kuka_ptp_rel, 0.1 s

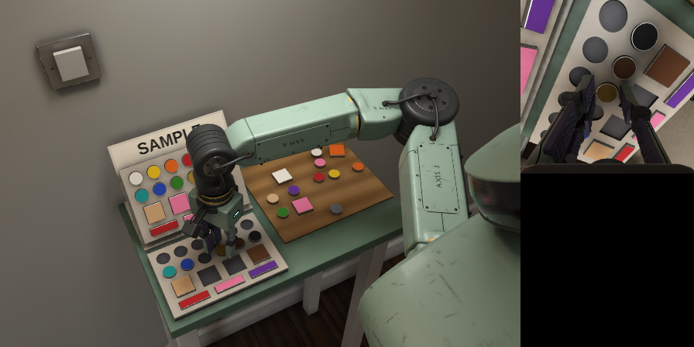R joints 43 104 -85 121 -76 88 -39, 613 131 34, 0 0 -100, -89 -45 0, 30. Torso joints 560. Base. Camera 63 354 833, 61 -35 -72, -51 -86 -1

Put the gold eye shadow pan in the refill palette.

PTP_REL {A1 0.52, A2 0.36, A3 0.63, A4 -0.14, A5 0.65, A6 0.38, A7 0.23}
